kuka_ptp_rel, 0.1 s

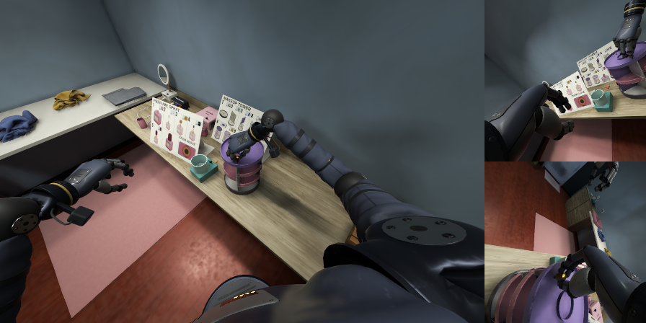R joints 38 38 -31 99 72 -75 -56, 558 -176 267, 31 -2 -95, 11 99 1, 8, tips 15 35 124, 24 58 125, 6 58 125, -10 43 56, -22 42 51. L joints 14 39 -5 130 49 -66 4, 510 200 360, 37 -21 -90, -78 46 -43, 22, tips 15 -29 124, 24 -65 125, 6 -65 125, -10 -41 66, -21 -39 60. Torso joints 832. Base. Head -21 49. Camera 123 -28 761, 62 -24 -75, -36 -93 0

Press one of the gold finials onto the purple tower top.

R: GRIP(0.0)
